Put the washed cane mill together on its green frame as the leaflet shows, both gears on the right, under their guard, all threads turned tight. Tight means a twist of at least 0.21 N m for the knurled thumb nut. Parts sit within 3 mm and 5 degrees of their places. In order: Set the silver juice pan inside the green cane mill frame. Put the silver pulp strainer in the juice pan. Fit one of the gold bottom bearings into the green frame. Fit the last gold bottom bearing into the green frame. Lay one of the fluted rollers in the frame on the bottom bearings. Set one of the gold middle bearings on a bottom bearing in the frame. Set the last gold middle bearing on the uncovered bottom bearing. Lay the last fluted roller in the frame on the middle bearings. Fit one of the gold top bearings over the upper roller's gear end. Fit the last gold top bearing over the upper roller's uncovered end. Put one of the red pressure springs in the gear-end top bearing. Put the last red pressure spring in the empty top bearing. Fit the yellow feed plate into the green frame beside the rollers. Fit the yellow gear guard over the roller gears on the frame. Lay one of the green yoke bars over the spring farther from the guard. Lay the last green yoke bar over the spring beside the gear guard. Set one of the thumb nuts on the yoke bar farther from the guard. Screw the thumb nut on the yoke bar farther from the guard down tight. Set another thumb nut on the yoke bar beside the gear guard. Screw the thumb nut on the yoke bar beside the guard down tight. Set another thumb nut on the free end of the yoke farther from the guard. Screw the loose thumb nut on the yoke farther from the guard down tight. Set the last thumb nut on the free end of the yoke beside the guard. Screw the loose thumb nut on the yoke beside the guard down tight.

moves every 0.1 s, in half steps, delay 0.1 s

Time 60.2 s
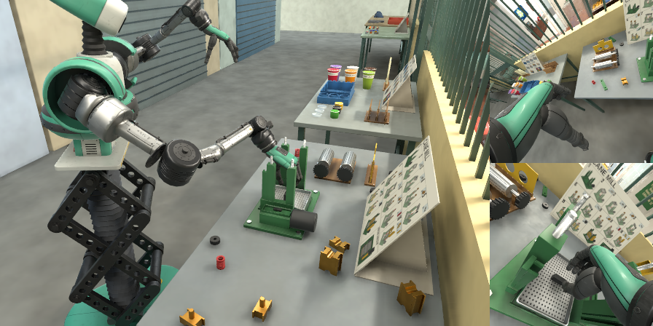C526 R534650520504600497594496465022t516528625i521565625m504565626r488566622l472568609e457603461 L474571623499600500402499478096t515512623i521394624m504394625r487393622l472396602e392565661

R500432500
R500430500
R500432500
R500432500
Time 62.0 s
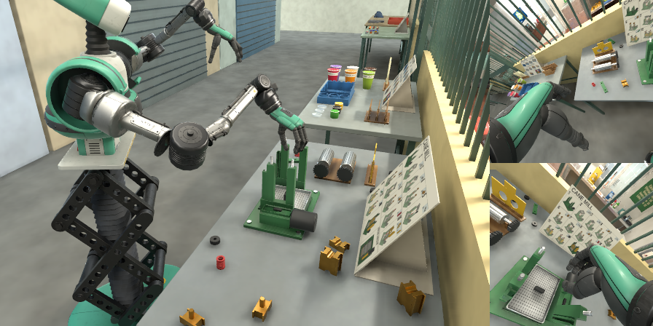C526 R538621518503600497593496463022t516528625i521565625m504565626r488566622l472568609e466594461 L482570622499600500402500481096t515512623i521394624m504394625r487393622l472396602e404565663

B533506478
B536506476
B539506474
B541506473
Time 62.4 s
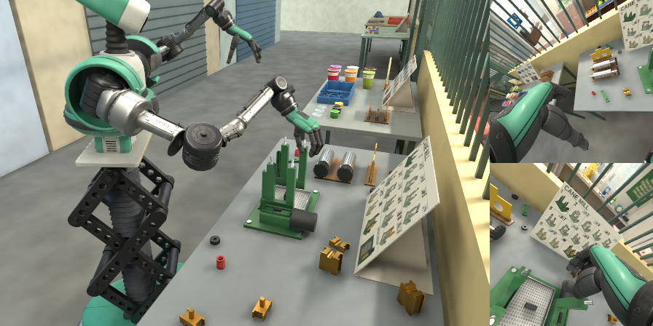C526 R549621513503600497590496458022t516528625i521565625m504565626r488566622l472568609e473594460 L499571620499600500401499487096t515512623i521394624m504394625r487393622l472396602e421565665

B541506472
B539506473
B538506474
B535505476
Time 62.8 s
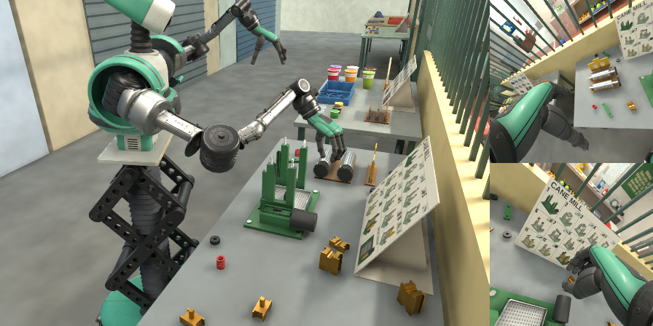C526 R565621504502600497587496450022t516528625i521565625m504565626r488566622l472568609e484594457 L523571614499600500400499495096t515512623i521394624m504394625r487393622l472396602e448565666

B531505479
B527505482
B522504486
B516502490
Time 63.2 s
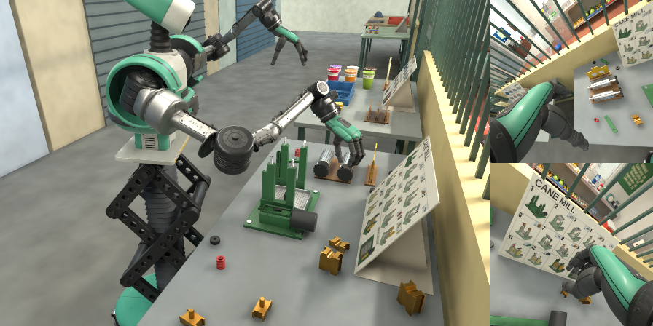C526 R576621495502600496583496444022t516528625i521565625m504565626r488566622l472568609e493593455 L543571609499600500400499502096t515512623i521394624m504394625r487393622l472396602e473565665

R496496499500500500500 B509501494
R494496498
hold
hold
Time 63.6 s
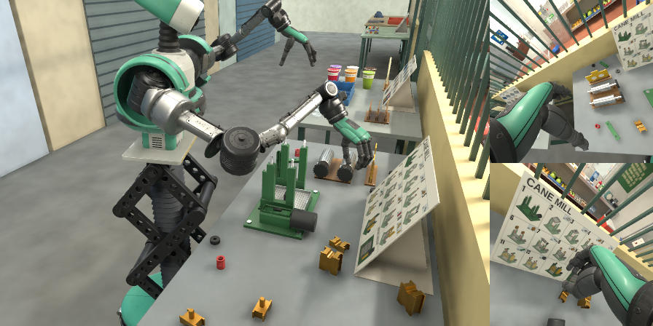C526 R579621493502600496582496443022t516528625i521565625m504565626r488566622l472568609e494593454 L547571607499600500400499503096t515512623i521394624m504394625r487393622l472396602e477565665

hold
hold
hold
hold
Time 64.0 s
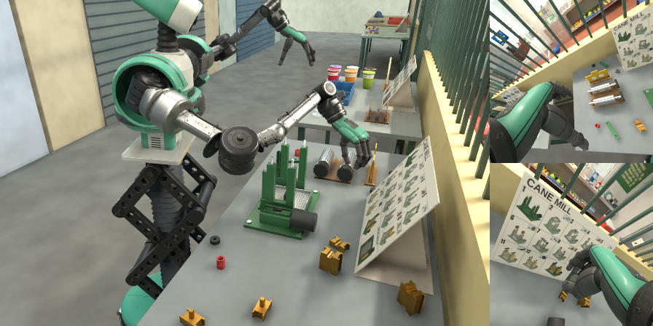C526 R579621493502600496582496443022t516528625i521565625m504565626r488566622l472568609e494593454 L547571607499600500400499503096t515512623i521394624m504394625r487393622l472396602e477565665

hold
R496508494500490500500t499496500i500504500m500504500r500504500l501504500
R492520487500478500500t499491500i500510500m500509500r500510500l501509500
R489536477502464501500t500491500i500510500m500509500l500509500
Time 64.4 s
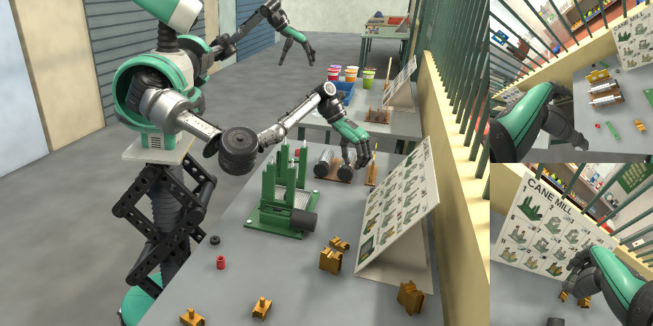C526 R578622492502600496585496447026t515526625i521567625m504567626r488568622l472570609e492594451 L547571607499600500400499503096t515512623i521394624m504394625r487393622l472396602e477565665

R485546468502454501500
R483552463502446501500t500497500
R481554462504442501500
R480556464503442503500
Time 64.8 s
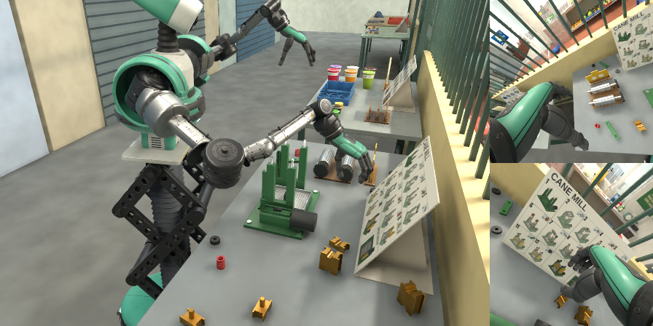C526 R575632486502600498598497480042t515519625i521575625m504575626r488575622l472577609e481597439 L547571607499600500400499503096t515512623i521394624m504394625r487393622l472396602e477565665

R480558464501442503500
R481558462502442501500
R481556462502442501500
R483556463502440501500
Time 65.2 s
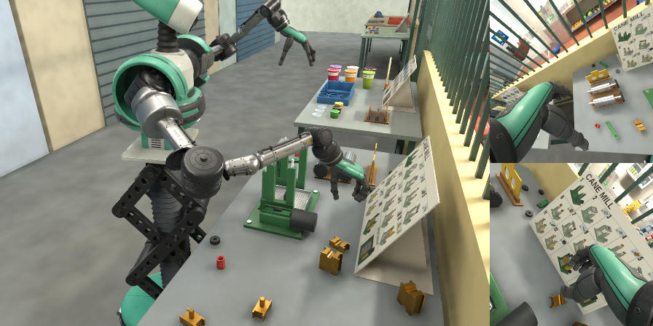C526 R571645478501600499597499523042t515518625i521576625m504575626r488576622l472578609e471597432 L547571607499600500400499503096t515512623i521394624m504394625r487393622l472396602e477565665

R483556463501442503500
R482552465501446503500
R483548469502450501500
R489536477502462501500
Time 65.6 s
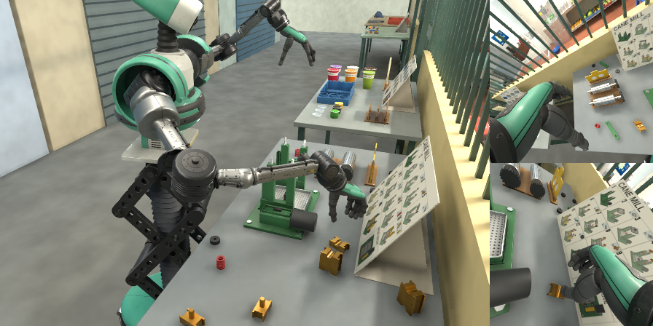C526 R567656470500600500580500560042t515518625i521576625m504575626r488576622l472578609e470599431 L547571607499600500400499503096t515512623i521394624m504394625r487393622l472396602e477565665

R492522485499474502500
R496512492499486502500
Re504494499
R500502500500498500500
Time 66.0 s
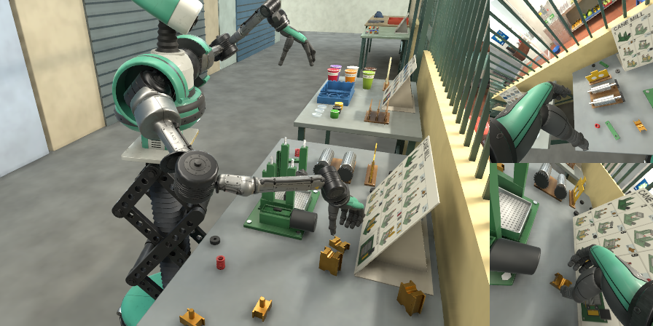C526 R566661468499600501569500572042t515518625i521576625m504575626r488576622l472578609e471599433 L547571607499600500400499503096t515512623i521394624m504394625r487393622l472396602e477565665

hold
R498500499
hold
hold
hold
